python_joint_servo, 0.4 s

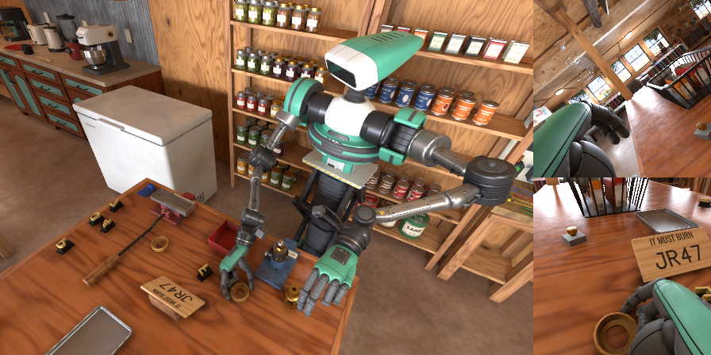R joints 45 8 -49 65 12 -46 83, 650 33 14, 24 57 -79, 92 -39 0, 41, tips 16 8 124, 15 84 126, 6 44 64, -10 43 57, -22 41 51. L joints 111 55 -118 101 20 -43 91, 656 251 242, 58 3 -81, -81 -4 -58, 46, tips 15 -16 124, 24 -77 125, 6 -77 125, -10 -40 66, -22 -39 59. Torso joints 369. Base. Camera 944 328 794, -62 -47 -62, -63 77 6
right.servo_j([0.787, 0.135, -0.848, 1.140, 0.211, -0.806, 1.455])
right.gripper.move(0.041)
right.move_thumb(0.016, 0.008, 0.124)
right.move_index(0.015, 0.084, 0.126)
right.move_middle(0.006, 0.044, 0.064)
right.move_ring(-0.010, 0.043, 0.057)
right.move_little(-0.022, 0.041, 0.051)
left.servo_j([1.937, 0.962, -2.065, 1.754, 0.349, -0.749, 1.590])
left.gripper.move(0.046)
left.move_thumb(0.015, -0.016, 0.124)
left.move_index(0.024, -0.077, 0.125)
left.move_middle(0.006, -0.077, 0.125)
left.move_ring(-0.010, -0.040, 0.066)
left.move_little(-0.022, -0.039, 0.059)
torso.move(0.369)
base.move(0.000, 0.000, 0.000)

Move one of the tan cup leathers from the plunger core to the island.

right.servo_j([0.786, 0.135, -0.848, 1.137, 0.211, -0.807, 1.454])
right.gripper.move(0.052)
right.move_thumb(0.015, 0.002, 0.124)
right.move_index(0.015, 0.093, 0.125)
right.move_middle(0.006, 0.044, 0.073)
right.move_ring(-0.010, 0.040, 0.065)
right.move_little(-0.021, 0.039, 0.059)
left.servo_j([1.936, 0.961, -2.065, 1.753, 0.349, -0.748, 1.590])
left.move_ring(-0.010, -0.040, 0.065)
